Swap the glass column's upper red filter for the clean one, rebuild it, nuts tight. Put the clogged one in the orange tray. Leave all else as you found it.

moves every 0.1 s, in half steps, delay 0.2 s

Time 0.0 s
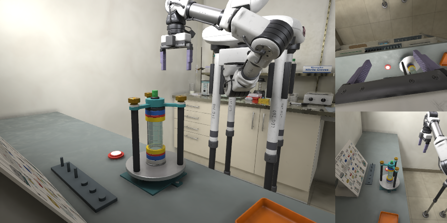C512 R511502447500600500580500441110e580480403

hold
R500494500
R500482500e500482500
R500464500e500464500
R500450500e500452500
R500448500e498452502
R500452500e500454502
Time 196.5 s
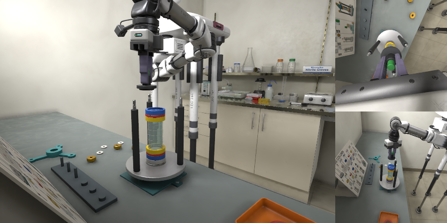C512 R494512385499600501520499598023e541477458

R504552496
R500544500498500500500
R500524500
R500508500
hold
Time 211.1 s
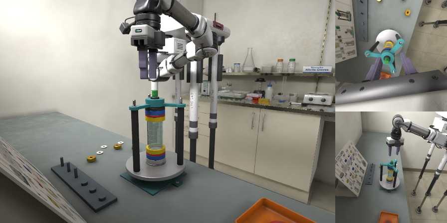C512 R488509395500600500530500595040e544475461

R431514604
R431522602502496500500
R433538599
R436552593502496502500
R443568583502496502500
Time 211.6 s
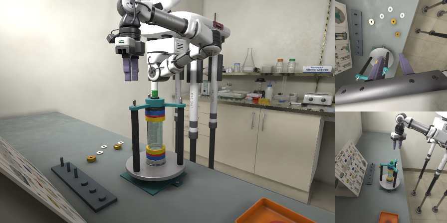C512 R470513421501600499528500596040e547474464

R449582574
R456596562502496500500
R463608551
R472614540500496502500
R479618530500496502500
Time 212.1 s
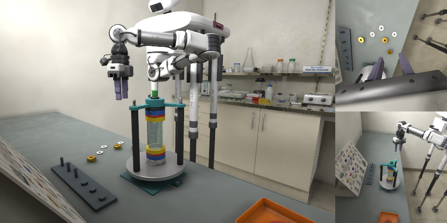C512 R458536439501600500524500597040e545480460

R484618521
R489618513500498500500
R493604507500496500500
R498580504
R500550500
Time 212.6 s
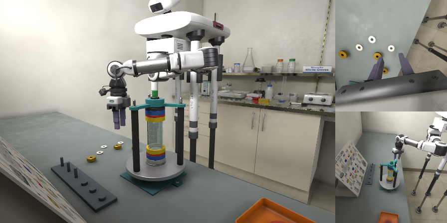C512 R454566444500600500521500598040e542493455

R500522500500498500500
hold
hold
hold
R500514498
R500528498
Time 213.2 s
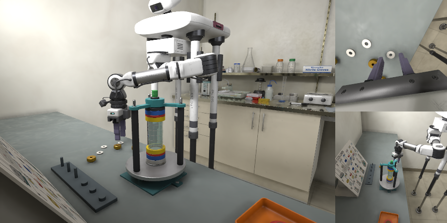C512 R454572445500600500520500598040e542496454

R500532500
R500524500
R500512500
hold
hold
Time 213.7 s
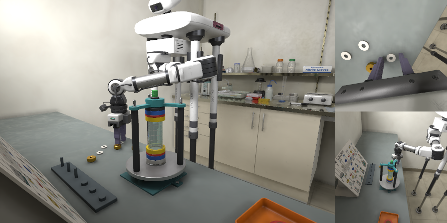C512 R454578444500600500520500598040e541499453

R500500500500500502474
hold
R500500500500500500500
hold
hold
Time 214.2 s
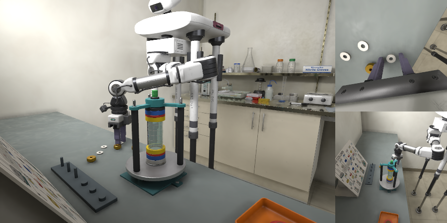C512 R454578445500600500520500598040e542500454

hold
hold
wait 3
R500476500
R500450500
R502418498
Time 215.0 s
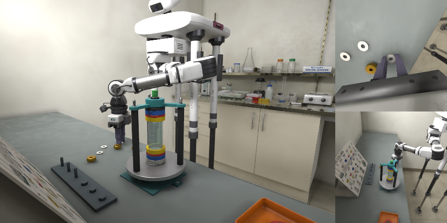C512 R454578445500600500520500598022e542499454

R506398495
R509382491
R513378485
R520376478e514452523
R527380470
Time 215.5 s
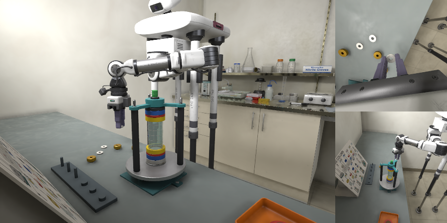C512 R455554443500600500520500598022e544485458

R534388461
R538396451
R547408440
R556422431
R565442421
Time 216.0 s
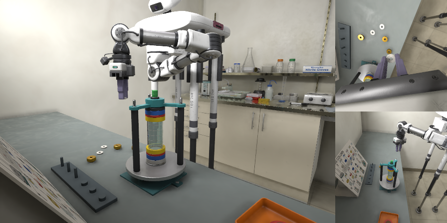C512 R463524433500600500520500598022e548475464

R570458416
R574474408
R576488406
R568506416
R554522432
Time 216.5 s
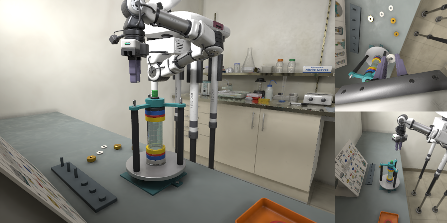C512 R481512412499600501520500598022e550475466

R532534459
R512538483
R502526496
R500510500
hold
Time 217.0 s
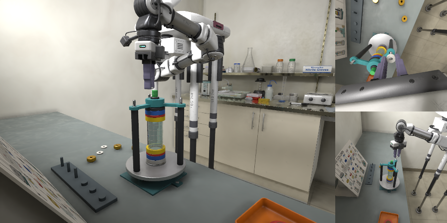C512 R491518400500600500520500598022e550480465

hold
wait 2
R500504500
R500510500
R500512500
R500512500
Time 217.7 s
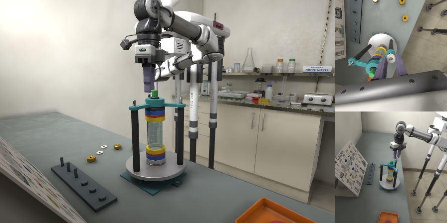C512 R491520400500600500520500598022e550480465

R500510500
R500512500
R500512500
R500512500
R500510500
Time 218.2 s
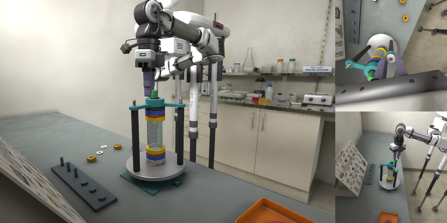C512 R490523400500600500520500598022e551482464

R500510500
hold
hold
hold
R500500500500500500514
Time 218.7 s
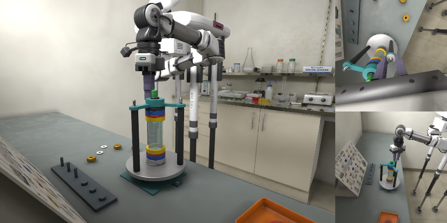C512 R490525400500600500520500598022e551482464

hold
hold
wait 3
R500488500
R500466500
R492448505500502500504
